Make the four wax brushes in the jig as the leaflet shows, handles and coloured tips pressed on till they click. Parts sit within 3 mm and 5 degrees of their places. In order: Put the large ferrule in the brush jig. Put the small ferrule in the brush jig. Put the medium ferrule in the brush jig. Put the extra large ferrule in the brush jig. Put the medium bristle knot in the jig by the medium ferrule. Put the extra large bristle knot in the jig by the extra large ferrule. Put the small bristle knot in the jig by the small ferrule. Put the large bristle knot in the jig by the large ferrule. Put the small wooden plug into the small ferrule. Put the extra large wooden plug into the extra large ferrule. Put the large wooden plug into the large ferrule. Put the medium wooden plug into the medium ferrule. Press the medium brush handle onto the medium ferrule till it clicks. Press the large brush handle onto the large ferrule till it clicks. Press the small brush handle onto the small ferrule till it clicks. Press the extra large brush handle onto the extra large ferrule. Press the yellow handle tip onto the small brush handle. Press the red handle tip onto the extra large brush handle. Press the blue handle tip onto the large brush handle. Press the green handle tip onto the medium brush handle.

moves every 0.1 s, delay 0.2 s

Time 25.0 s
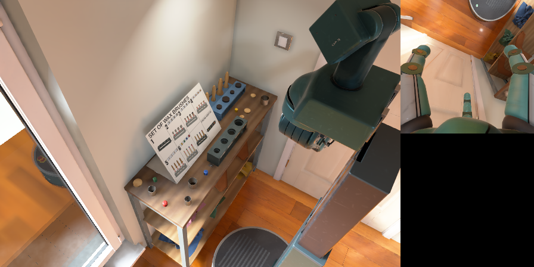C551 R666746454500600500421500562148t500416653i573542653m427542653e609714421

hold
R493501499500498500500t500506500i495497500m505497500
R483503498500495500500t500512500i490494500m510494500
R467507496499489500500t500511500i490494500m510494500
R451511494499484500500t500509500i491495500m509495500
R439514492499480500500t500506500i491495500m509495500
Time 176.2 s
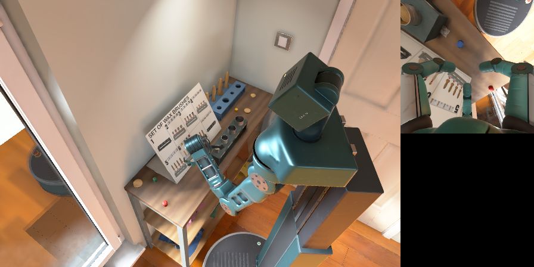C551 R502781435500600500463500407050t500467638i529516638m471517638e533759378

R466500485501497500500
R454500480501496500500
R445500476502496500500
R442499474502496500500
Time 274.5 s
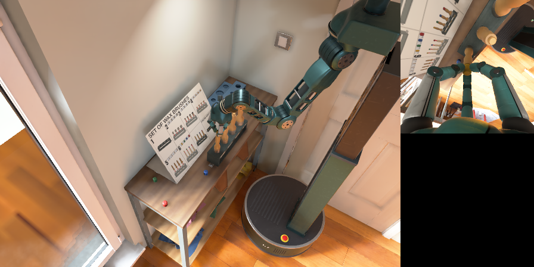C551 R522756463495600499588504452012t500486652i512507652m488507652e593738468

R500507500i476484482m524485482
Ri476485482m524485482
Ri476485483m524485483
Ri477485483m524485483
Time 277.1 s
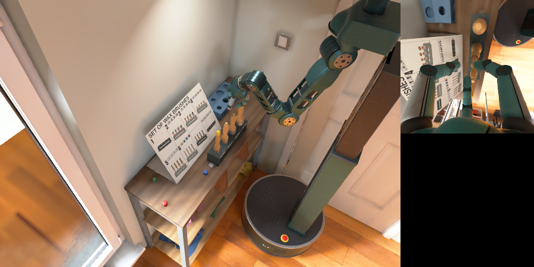C551 R542744498486598512542517411032t500475652i521512652m479512653e600741476

R536495562501532509500
R537496562501533510500
R536497560500532510500
R533498555500529510500
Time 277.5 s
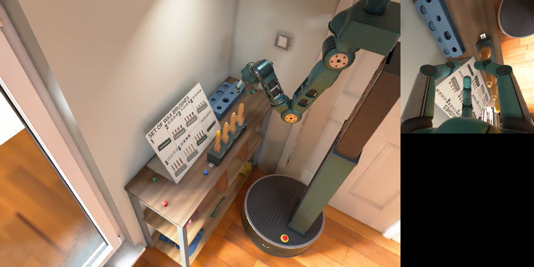C551 R558742526481596521491520402032t500475652i521512652m479512653e607742484

R525498544500523508500
R517499530501516505500
R509499516501509502500
R503500506501503501500
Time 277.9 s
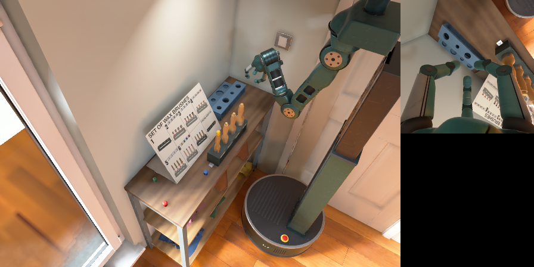C551 R570741545477594527457515411033t500475652i521512652m479512653e608742489

hold
hold
hold
B500500503
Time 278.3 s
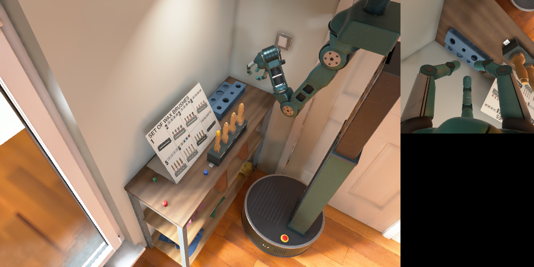C551 R572741549477593530450515415033t500475652i521512652m479512653e608742491

B500500509
B500500518
B500500525
B500500532
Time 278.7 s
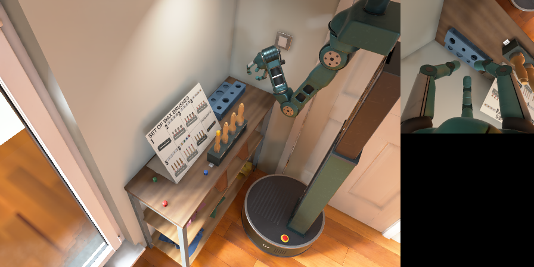C551 R571741548477593529452515414033t500475652i521512652m479512653e608742490

R500500499 B500500539
B500500546
R499500499 B500500552
B500500557
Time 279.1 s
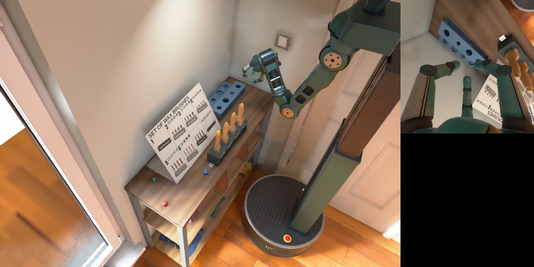C551 R563741540474593527460515410033t500475652i521512652m479512653e606742486

B500500563
B500500568
B500500572
B500500576
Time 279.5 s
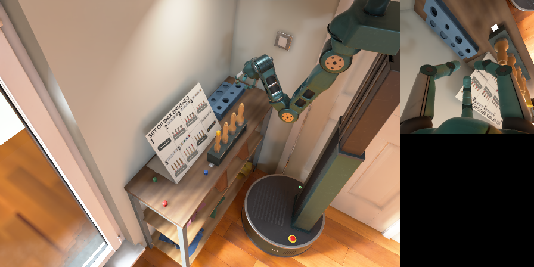C551 R553741528471593523473515405033t500475652i521512652m479512653e603742481

B500500580
B500500584
B500500587
B500500588
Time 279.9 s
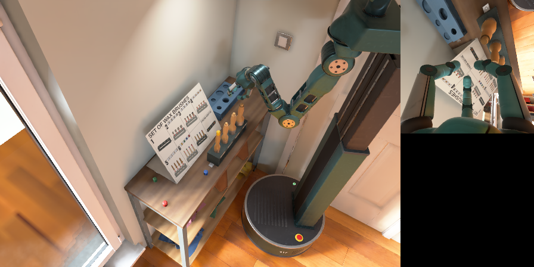C551 R541741504466593515497515401033t500475652i521512652m479512653e600742470

B500500589
B500500590
B500500591
B500500590
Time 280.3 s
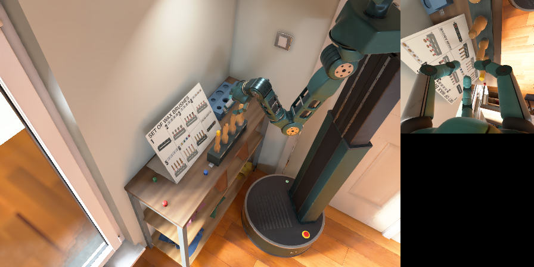C551 R534741478463593506522515404033t500475652i521512652m479512653e601742459

B500500589
B500500587
B500500585
B500500581
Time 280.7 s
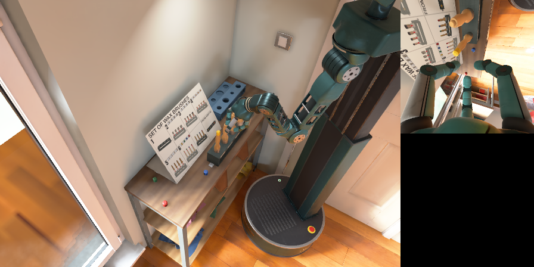C551 R534741453463593498543515411033t500475652i521512652m479512653e603742451

B500500578
B500500574
B500500570
B500500565
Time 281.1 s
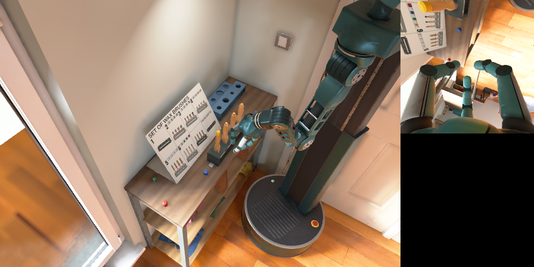C551 R541741425464593488564515425033t500475652i521512652m479512653e609742440

B500500559
B500500554
B500500547
B500500541
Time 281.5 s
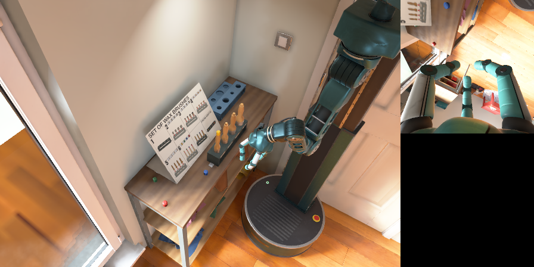C551 R549741409467593483576515436033t500475652i521512652m479512653e613742436

B500500534
R500500501 B500500527
B500500519
B500500512
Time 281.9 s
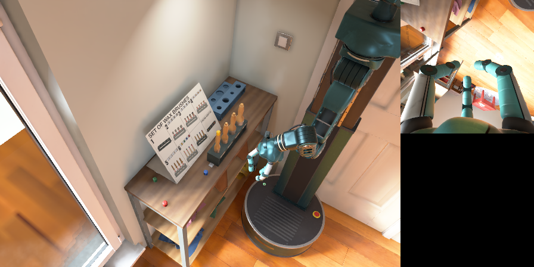C551 R557741398469593479583515446033t500475652i521512652m479512653e616742432

R499500501
B505500501
B513500500
B523500500
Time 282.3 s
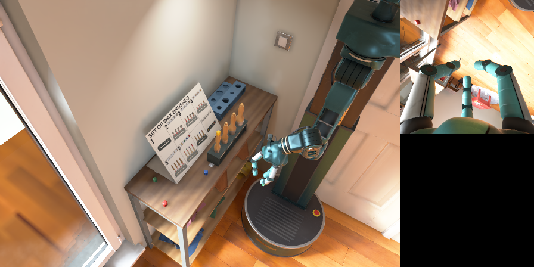C551 R559741395470593478585515450033t500475652i521512652m479512653e618742431

B532500500
B541500500
B550500500
B556500500
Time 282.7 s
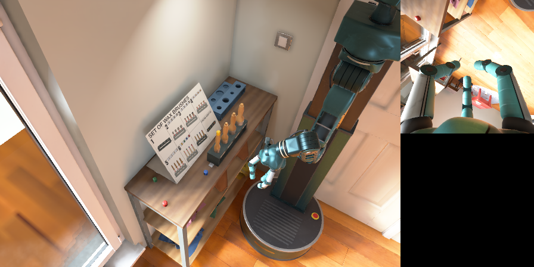C551 R555741389470593477585515450033t500475652i521512652m479512653e613742425

B562500500
B567500501
B571500501
B573500501
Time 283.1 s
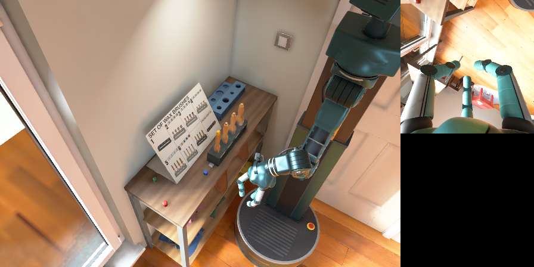C551 R543741370470593477585515450033t500475652i521512652m479512653e601742406

B574500500
B574500500
B572500500
B569500501
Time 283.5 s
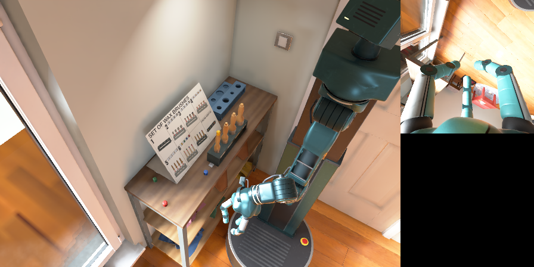C551 R527741345470593478585515450033t500475652i521512652m479512653e585742381

B564500501
B559500501
R501499501 B552500500
B545500500
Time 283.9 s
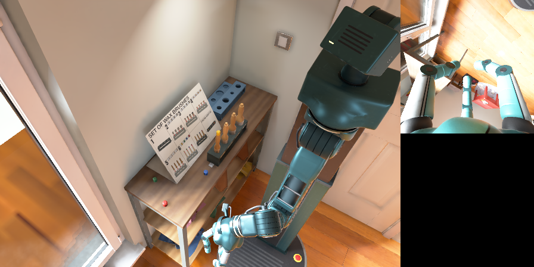C551 R511741321470593478585515450033t500475652i521512652m479512653e570742357

B536500500
B527500500
B518500500
hold
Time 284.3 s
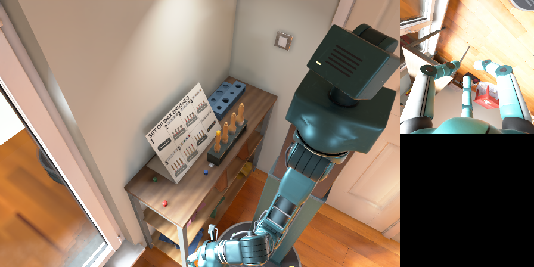C551 R500741303470593478585515450033t500475652i521512652m479512653e558742339

B502500495
B499500486
B500500473
R499500500 B500500462
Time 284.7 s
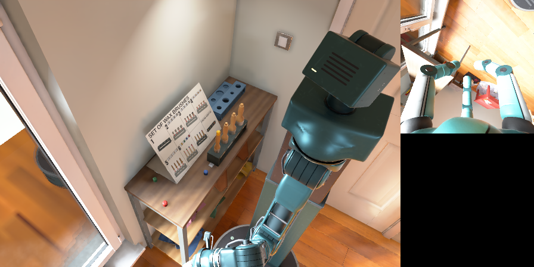C551 R498741301470593478585515450033t500475652i521512652m479512653e557742337

B500500451
R498501500 B500500442
B500500433
R500500502500501500500 B500500427
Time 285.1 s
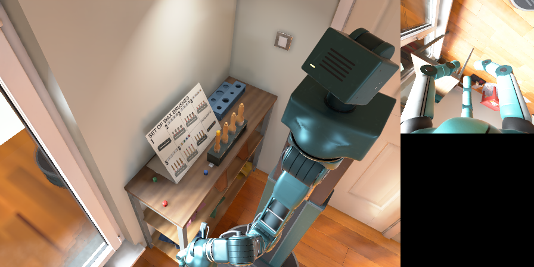C551 R490741311468593481579515440033t500475652i521512652m479512653e552742341

B500500422
B500500418
B500500416
B500500416
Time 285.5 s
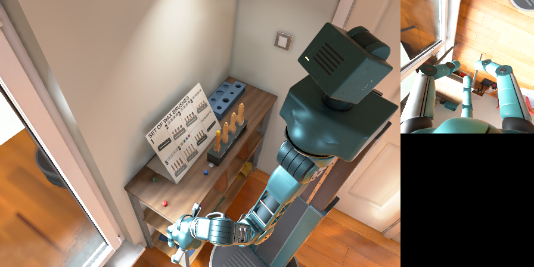C551 R481741329465593488566515426033t500475652i521512652m479512653e548742346

B500500417
B500500420
B500500425
B500500431
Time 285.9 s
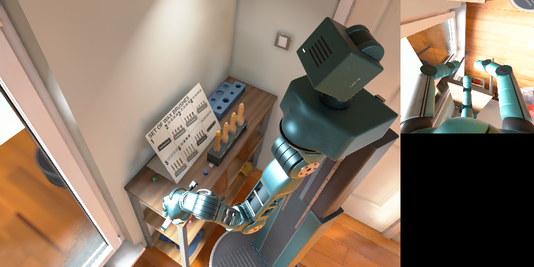C551 R473741358463593497544515411033t500475652i521512652m479512653e542742357

B500500439
B500500449
B500500459
R501499499 B500500469
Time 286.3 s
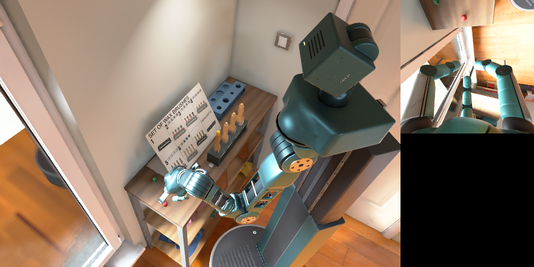C551 R473741378463593505526515405033t500475652i521512652m479512653e540742365

B500500481
R500500499
R499500498500499500500
hold
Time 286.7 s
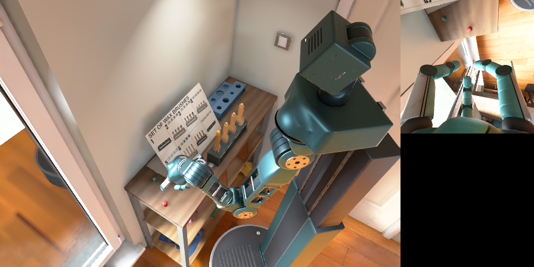C551 R474741387463593507519515403033t500475652i521512652m479512653e539742367

hold
hold
R500501501i501500500m499500500
R498509503500499498500
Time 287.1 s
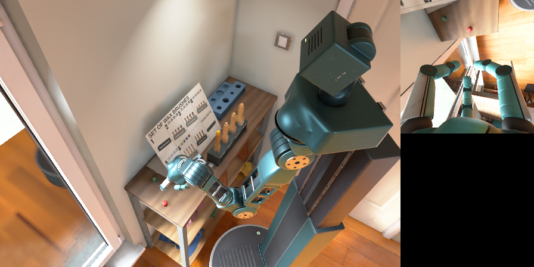C551 R474741386463593507520515403033t500475652i521512652m479512653e539742367

R495520505500498496500
R491535509500496493500
R487547512500495490500
R485556515500493488500
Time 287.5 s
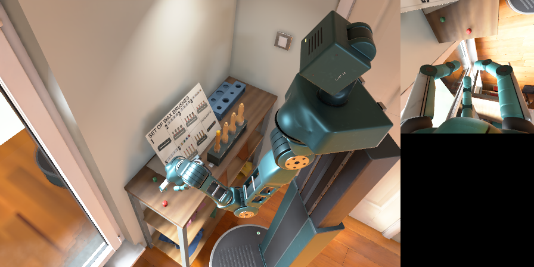C551 R472746388467594506522514404033t500475652i522512652m478512653e541742368

R484561516500493488500
R484563517499493488500
R484562516499493488500
R486557514499493490500
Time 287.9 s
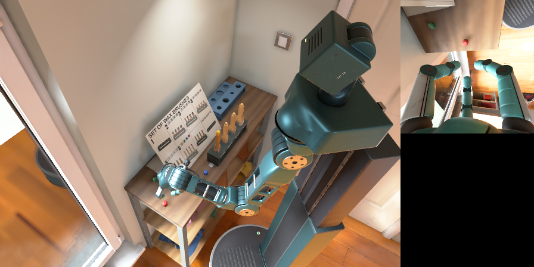C551 R466773395485599503534508406034t500475652i522513652m478512653e541742370

R488551511499493491500
R492538507499495494500
R496524504500497497500
R499512501500498499500
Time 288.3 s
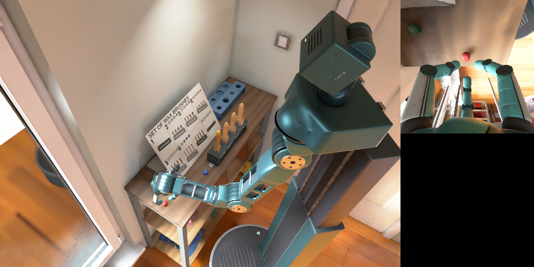C551 R462794399499600500543500410034t500475652i522513652m478512653e535740373

hold
hold
hold
R500507500
